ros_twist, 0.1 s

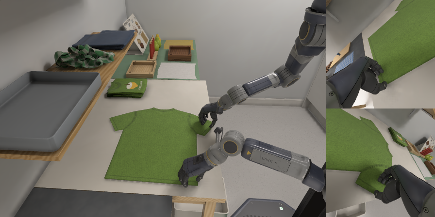R 416 -260 821, 0 0 -100, 84 -55 0, 28, tips 15 25 124, 21 68 125, 4 68 125, -12 69 122, -28 71 109. L 495 68 819, 0 0 -100, -100 0 0, 28, tips 15 -26 125, 21 -68 125, 4 -69 125, -12 -69 122, -28 -71 109. Base. Camera 545 588 1505, 9 -81 -57, -100 -9 -2

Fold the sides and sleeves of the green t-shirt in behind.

right_twist: {linear: {x: 0.000, y: 0.001, z: -0.007}, angular: {x: 0.00, y: 0.00, z: 0.00}}
right_gripper: {position: 0.028}
right_thumb: {thumb_x: 0.000, thumb_y: 0.000, thumb_z: 0.000}
right_index: {index_x: 0.000, index_y: 0.000, index_z: 0.000}
right_middle: {middle_x: 0.000, middle_y: 0.000, middle_z: 0.000}
right_ring: {ring_x: 0.000, ring_y: 0.000, ring_z: 0.000}
right_little: {little_x: 0.000, little_y: 0.000, little_z: 0.000}
left_twist: {linear: {x: -0.001, y: -0.004, z: -0.007}, angular: {x: 0.00, y: 0.00, z: 0.00}}
left_gripper: {position: 0.028}
left_thumb: {thumb_x: 0.000, thumb_y: 0.000, thumb_z: 0.000}
left_index: {index_x: 0.000, index_y: 0.000, index_z: 0.000}
left_middle: {middle_x: 0.000, middle_y: 0.000, middle_z: 0.000}
left_ring: {ring_x: 0.000, ring_y: 0.000, ring_z: 0.000}
left_little: {little_x: 0.000, little_y: 0.000, little_z: 0.000}
cmd_vel: {linear: {x: 0.000, y: 0.000}, angular: {z: 0.00}}
